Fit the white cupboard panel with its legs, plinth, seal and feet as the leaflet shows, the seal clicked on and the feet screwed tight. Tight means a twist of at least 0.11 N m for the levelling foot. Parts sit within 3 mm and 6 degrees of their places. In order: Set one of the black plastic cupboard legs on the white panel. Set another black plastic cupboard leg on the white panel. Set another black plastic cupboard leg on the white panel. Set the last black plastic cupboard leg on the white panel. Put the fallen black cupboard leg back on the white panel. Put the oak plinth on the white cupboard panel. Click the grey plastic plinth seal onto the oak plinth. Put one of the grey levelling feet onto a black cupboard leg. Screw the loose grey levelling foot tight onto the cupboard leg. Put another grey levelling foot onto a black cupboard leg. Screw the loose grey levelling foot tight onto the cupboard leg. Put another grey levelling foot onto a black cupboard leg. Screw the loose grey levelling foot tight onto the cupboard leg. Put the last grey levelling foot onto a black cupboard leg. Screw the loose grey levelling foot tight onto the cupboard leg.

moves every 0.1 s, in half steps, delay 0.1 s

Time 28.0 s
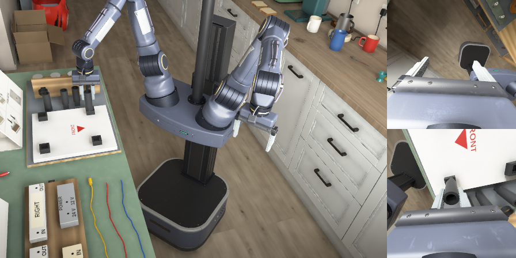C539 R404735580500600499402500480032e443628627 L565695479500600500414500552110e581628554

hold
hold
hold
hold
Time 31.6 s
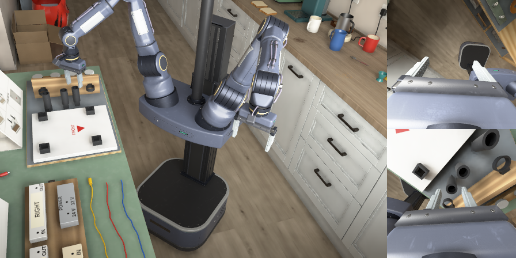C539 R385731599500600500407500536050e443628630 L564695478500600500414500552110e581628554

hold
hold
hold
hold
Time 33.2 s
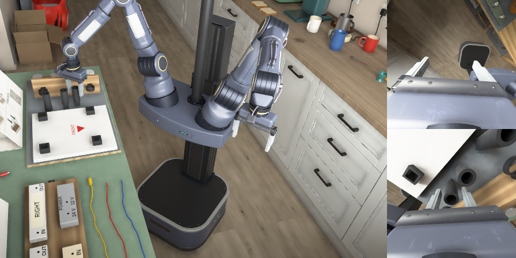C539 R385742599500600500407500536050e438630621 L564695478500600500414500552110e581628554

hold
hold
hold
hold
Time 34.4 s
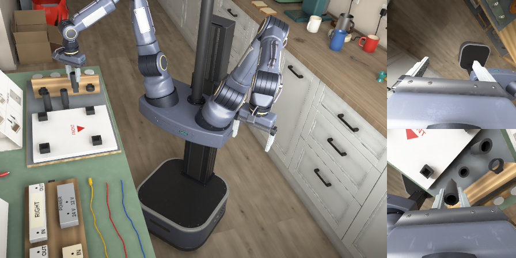C539 R387720595500600499407500536031e446628636 L564695479500600500414500552110e581628554

R547464415
R551482407
R551494407
R553502406
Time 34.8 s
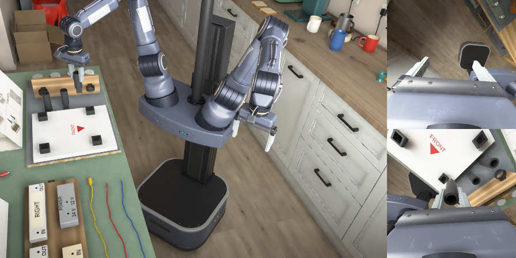C539 R396711579499600500407499536031e445628635 L564695478500600500414500552110e581628554

R552506409
R552514409
R550524411e506498424
R547534415e509500419
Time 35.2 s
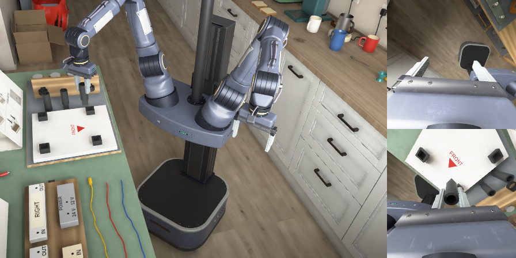C539 R407713559500600500407500536031e444628623 L564695478500600500414500552110e581628554

R545542415
R545552420
R541558427
R536556437
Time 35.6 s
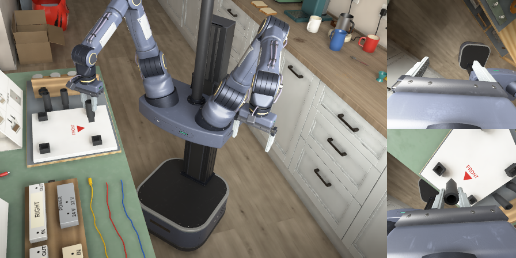C539 R416722541500600500407500536031e446629605 L564695478500600500414500552110e581628554

R526546453
R515524476
R504508494
hold
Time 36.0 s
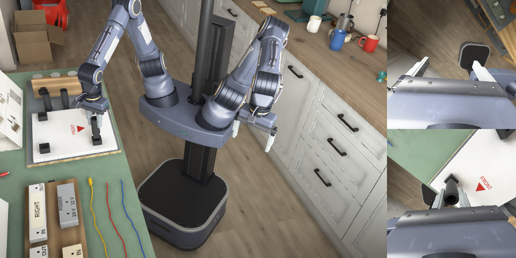C539 R422731531500600500407500536031e447632593 L564695478500600500414500552110e581628555

R499498503
hold
R499502503
R499506503
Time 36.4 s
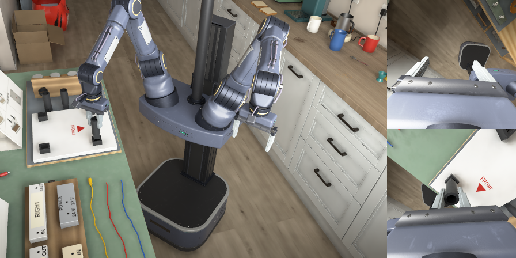C539 R422731531500600500407500536031e447632593 L564695478500600500414500552110e581628555

R499508503
R501506502
R501506504
R501506504
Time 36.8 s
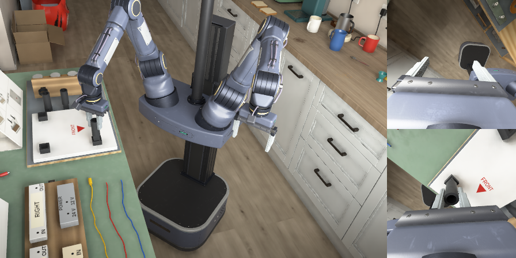C539 R422733531500600500407500536031e446632592 L564695478500600500414500552110e581628555

R501506502
hold
hold
R501500504
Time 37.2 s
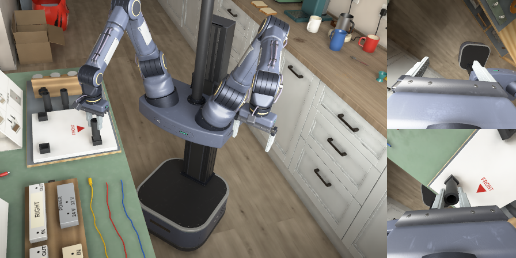C539 R422733531500600500407500536031e446632592 L564695478500600500414500552110e581628554

R499494504
R499496504500498500500
R501500502
R501506502
R501506502
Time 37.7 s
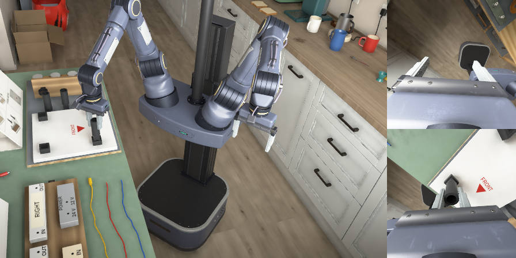C539 R422733531500600500406500535031e446632593 L564695478500600500414500552110e581628555

R501504502
hold
hold
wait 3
R499498503
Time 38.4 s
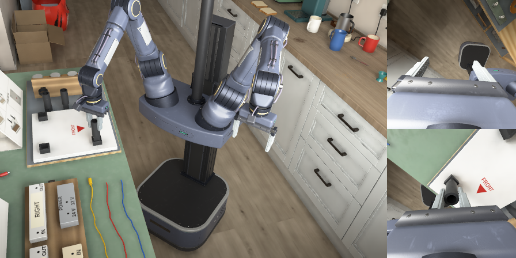C539 R422734531500600500406500535031e446632592 L564695478500600500414500552110e581628555

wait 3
R501518502
R499532503501500502519
R499528503
hold
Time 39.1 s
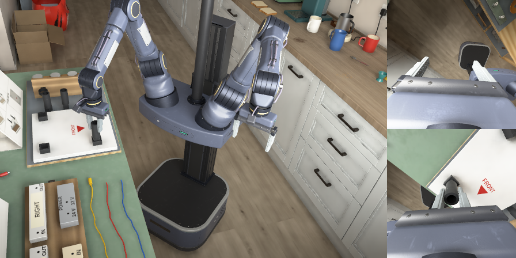C539 R422737531500600500406500535031e446633590 L564695478500600500414500552110e581628555

hold
hold
hold
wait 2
R501462504500496500500
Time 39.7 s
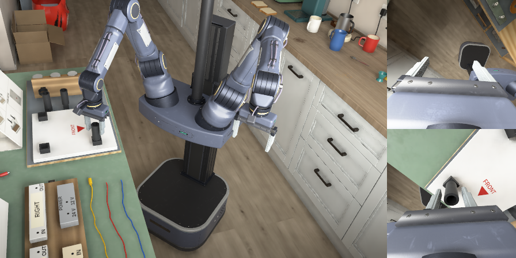C539 R422739531499600500406499535050e446634589 L564695478500600500414500552110e581628555

R498426507500492500500
R491412516497490499500
R479426532499490498500
R459460554500490500500
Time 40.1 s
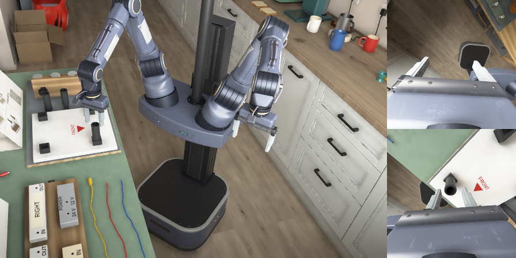C539 R421727532499600500405499531050e446631597 L564695478500600500414500552110e581628555

R443494574500490500500
R436512585500490500500
R432512588502490499500
R434512587502490499500
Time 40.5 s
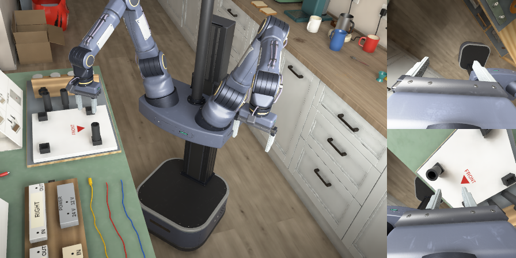C539 R411723545500600499403500524050e443629608 L564695478500600500414500552110e581628554

R436512587500490500500
R434514587501488502500
R436512585501488502500
R436512587500490500500
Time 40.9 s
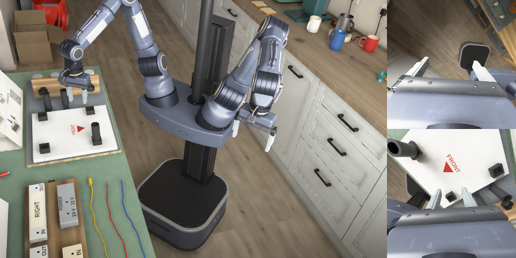C539 R397726563500600500401500516050e440629616 L564695478500600500414500552110e581628554

R436512587500490500500
R434512587500490500500
R435512583500490500500
R444510573501492502500
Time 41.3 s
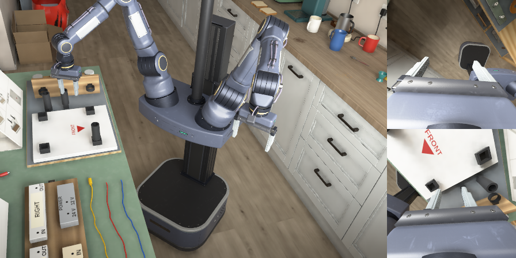C539 R384729580500600499400500508050e438630620 L564695478500600500414500552110e581628554

R458508558501492502500
R476504535
hold
R501498502
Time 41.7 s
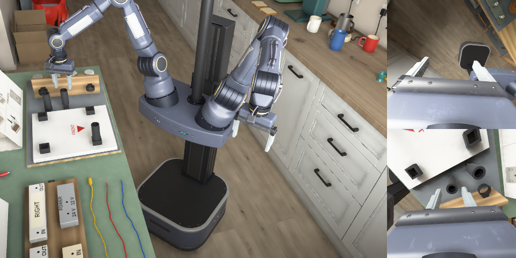C539 R374731593500600500400500503050e435631621 L564695478500600500414500552110e581628554

hold
R501504502
R500526500
R500550500
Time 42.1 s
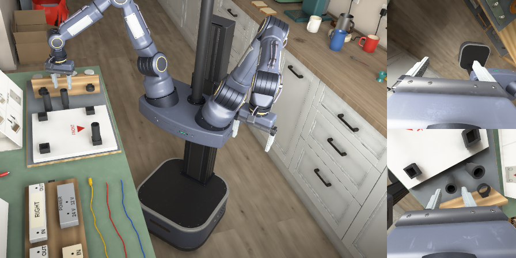C539 R374731593500600500400500503050e435631621 L564695478500600500414500552110e581628554

R503556501
R503546501e482512470
R501524502500500500500e491506480
R501508502
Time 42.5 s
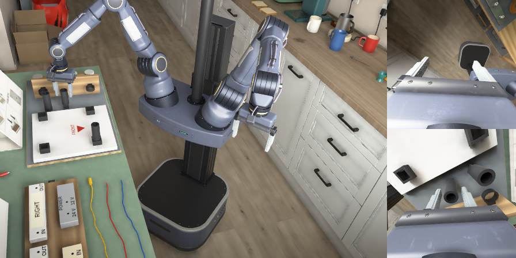C539 R374742592500600500400500503050e431633615 L564695478500600500414500552110e581628554

hold
R503500501500500500471
hold
hold
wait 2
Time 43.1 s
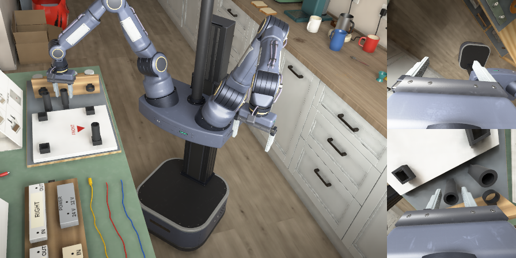C539 R374743592500600500400500503050e430634614 L564695478500600500414500552110e581628554

hold
hold
hold
R500464487
R501432470500498500500
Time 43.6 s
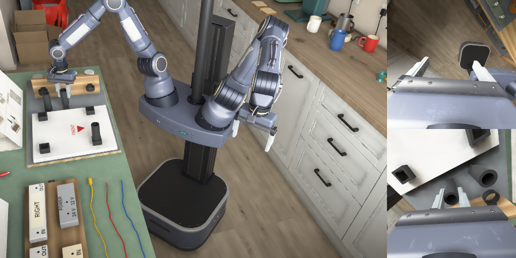C539 R374743592500600500400500503031e430634614 L564695478500600500414500552110e581628554

R501428441
R504448417500498500500
R502470398500498500500
R500486394500496500500
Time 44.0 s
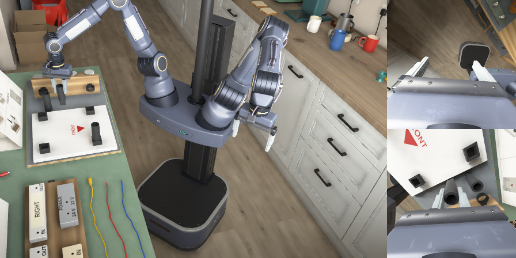C539 R374730581500600500400500502031e433632614 L564695479500600500414500552110e581628554

R502496392
R503498389498498501500
R503498389498498501500
R503498389
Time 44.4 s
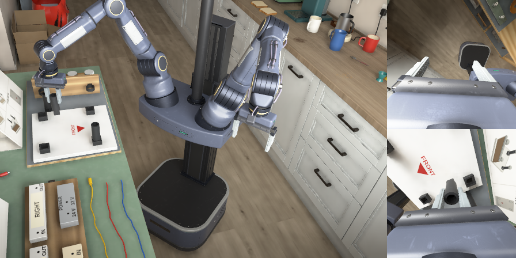C539 R374729558500600500400500500031e431636601 L564695478500600500414500552110e581628554

R502498392498498501500
R502500392499496503500
R502502394
R502504394
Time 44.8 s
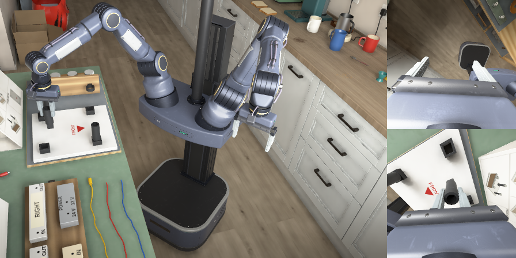C539 R375729536500600500400500498031e428643587 L564695478500600500414500552110e581628555

R500510411498498501500
R501514432
R501512464
R501504489
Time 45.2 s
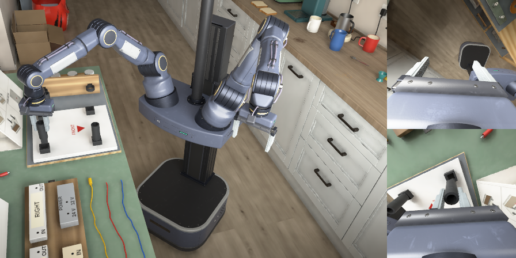C539 R375731516499600500400499497031e426654574 L564695478500600500414500552110e581628555

R501498502500498500500
hold
R501498502500500500500
hold
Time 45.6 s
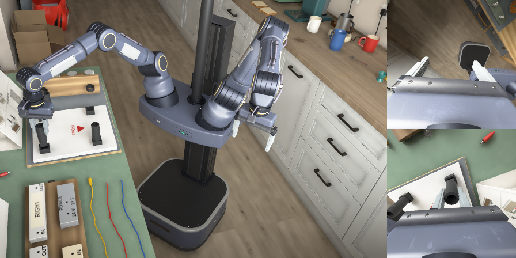C539 R375731515499600500400499496031e426655572 L564695478500600500414500552110e581628555

R501502502
R501506502
R501508502
R501508502
R501508502
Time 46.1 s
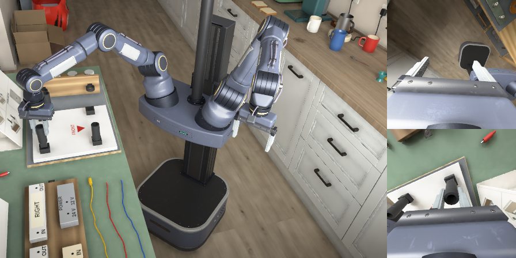C539 R375733514499600500400499496031e426656572 L564695478500600500414500552110e581628555

R501508502
hold
hold
hold
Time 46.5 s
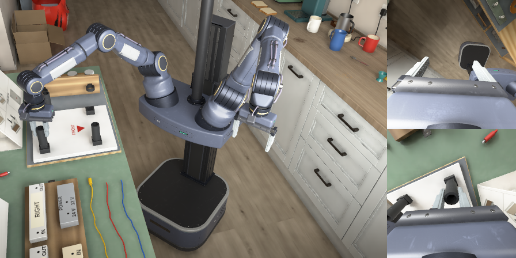C539 R375734514499600500400499496031e426656572 L564695478500600500414500552110e581628555

R499516503
R499532503500500500519
R499528503
hold
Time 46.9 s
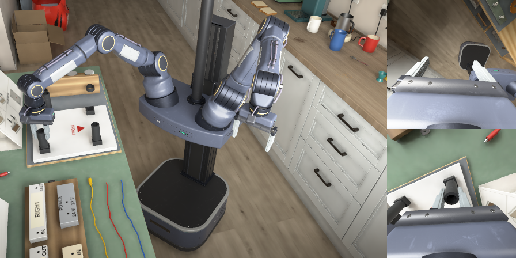C539 R375739514499600500400499496031e425657571 L564695478500600500414500552110e581628555

hold
hold
hold
hold
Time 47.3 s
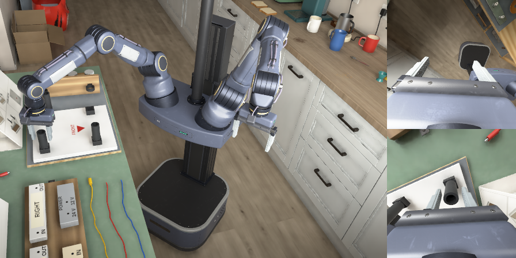C539 R375739515499600500400499496050e425658571 L564695478500600500414500552110e581628555

hold
R501462504500504500500e510492499
R501424508500508500500
R496410531500508500500
R486426559500510500500
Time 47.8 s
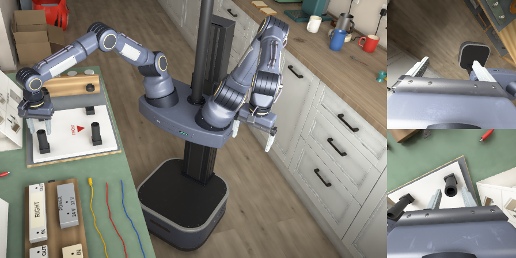C539 R375729515499600500400499500050e427655572 L564695478500600500414500552110e581628555

R477456588500510500500
R475482601500510500500
R475498608502510499500
R473504608500510500500
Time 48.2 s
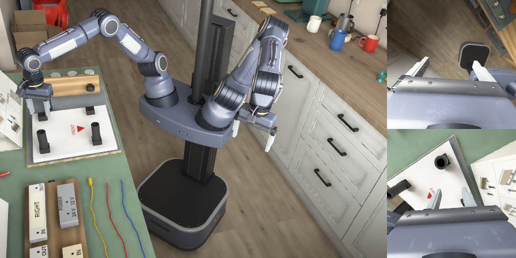C539 R370722533499600500400499507050e427646583 L564695478500600500414500552110e581628555

R473512608499510498500
R474516606499510498500
R475520608500510500500
R475522608500510500500
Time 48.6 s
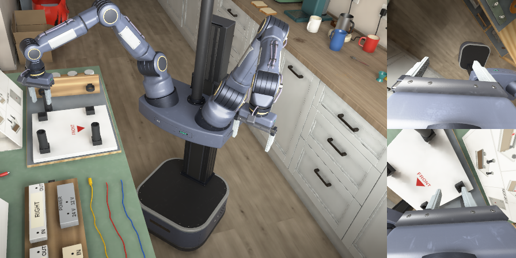C539 R364724555500600500401500514050e426641595 L564695478500600500414500552110e581628555

R474522606502510499500
R475522601502510499500
R479518589500508500500
R483516575500508500500
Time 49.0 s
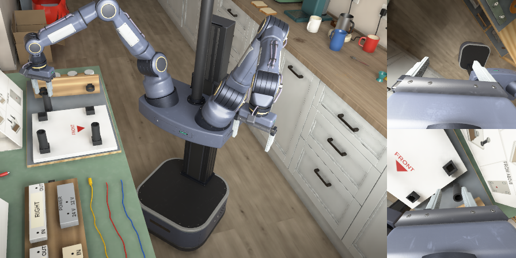C539 R359729577500600500402500521050e425639604 L564695478500600500414500552110e581628555

R491506541
R497502516
hold
hold
R502526499
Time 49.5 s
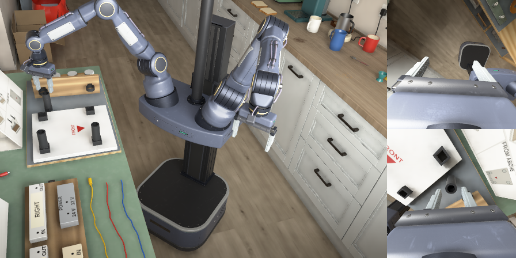C539 R357731584500600500403500524050e424639608 L564695478500600500414500552110e581628554

R500552500
R501562502
R501546502e487514481
R503526501
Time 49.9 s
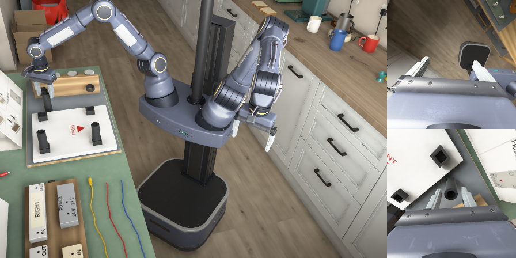C539 R357739584500600500403500524050e421641605 L564695478500600500414500552110e581628554

hold
hold
R503498501500500500471
hold
hold
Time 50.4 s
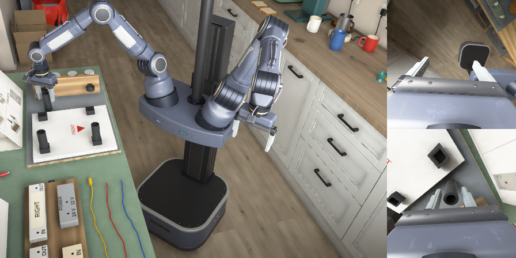C539 R357743584500600500403500524050e420642604 L564695478500600500414500552110e581628555

R501498502
hold
hold
hold
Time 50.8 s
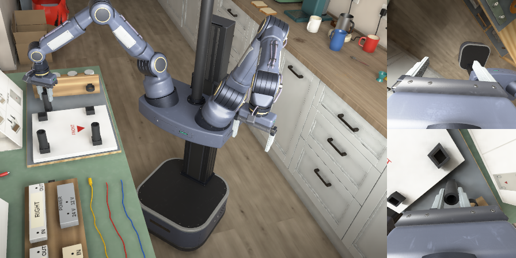C539 R357743584500600500403500524031e420642604 L564695478500600500414500552110e581628555

hold
R502460487500534500500
R502424468501570502500
R502418442501592502500
R504444425500598500500
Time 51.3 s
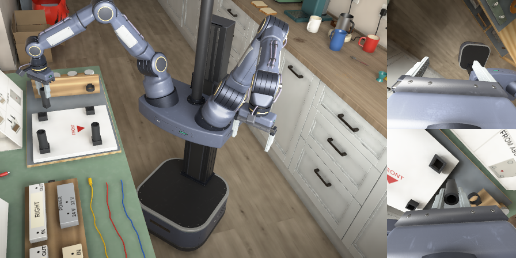C539 R357733579500600501415499553031e423640603 L564695479500600500414500552110e581628555

R503484421499590498500
R503516434500570500500
R502520461498542501500
hold
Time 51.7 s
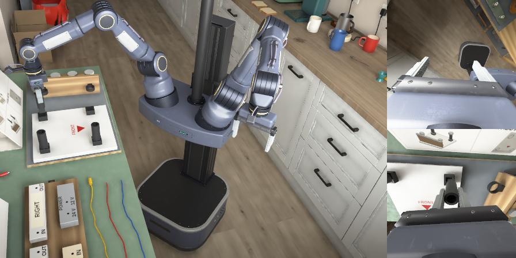C539 R357730566501600501454499589031e425643592 L564695478500600500414500552110e581628554

hold
hold
R501504502
R501506502
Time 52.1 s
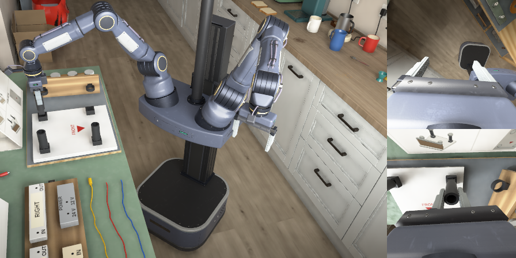C539 R357731564500600500460500592031e425643591 L564695479500600500414500552110e581628555

R503508503
R503506503
R501508502
R500508500
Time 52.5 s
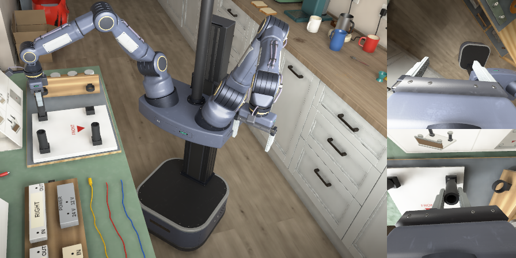C539 R358733564500600500460500592031e425644591 L564695478500600500414500552110e581628555

R501506502
hold
hold
R501498502
R501502502
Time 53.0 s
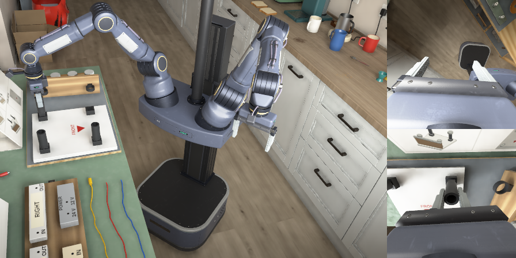C539 R358735564500600500460500592031e424644591 L564695478500600500414500552110e581628555

R501516502
R501530502500500500519
R501524502
hold
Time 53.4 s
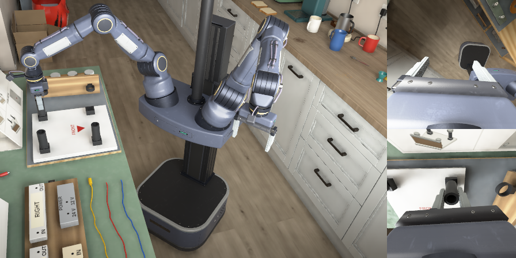C539 R357739564500600500460500592031e423645590 L564695478500600500414500552110e581628555

hold
hold
hold
hold
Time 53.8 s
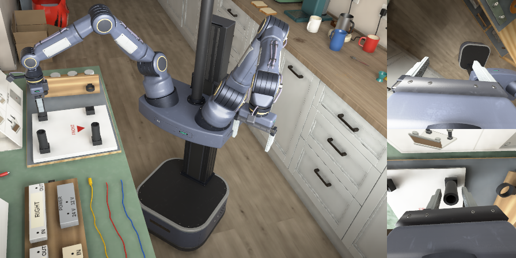C539 R357739564500600500460500592050e423646589 L564695478500600500414500552110e581628555

hold
R501458502 L501498502500486500500
R501420504500502500500 L501498502500472500500
R496412514500512500500e522478514 L501498502500464500500
R489432531500524500500 L503500501500462500500
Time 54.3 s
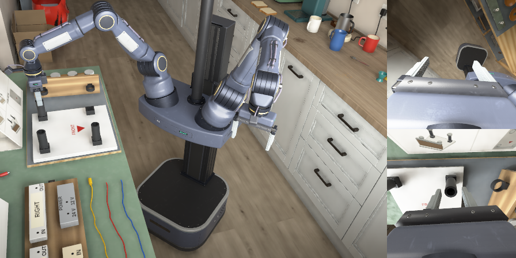C539 R357729564500600500462500592050e425643592 L564695478500600500409500540110e581628555

R479452562500532500500 L501500502500460500500
R471466590500536500500 L501500502500460500500
R472480604500540500500 L501498504500460500500
R477490602500540500500 L501498502500462500500
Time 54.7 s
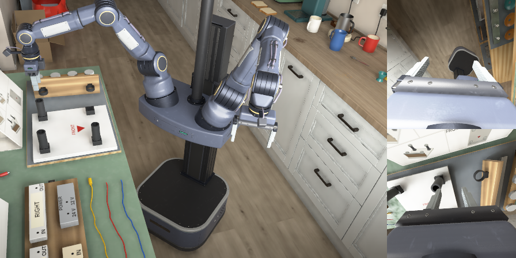C539 R352720578500600500484500599050e426640596 L564695478500600500401500513110e581628554

R485496600500538500500 L501498502498462501500
R489498601500540500500 L501500502500460500500
R492500602500540500500 L503500501500460500500
R491498600500540500500 L503500501500460500500
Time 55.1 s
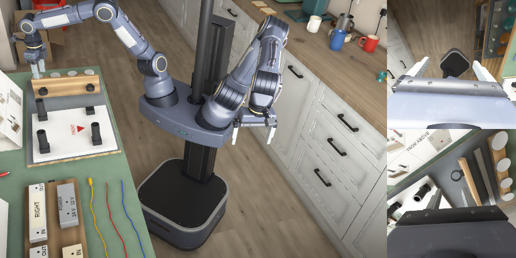C539 R349719599500600500513500599050e425639603 L564695479500600500401500484110e581628555

R491498598500540500500 L503498501500460500500
R492498602500540500500 L501498502500460500500
R493498599502540499500 L501498502500462500500
R493498599503540501500 L501500502500460500500
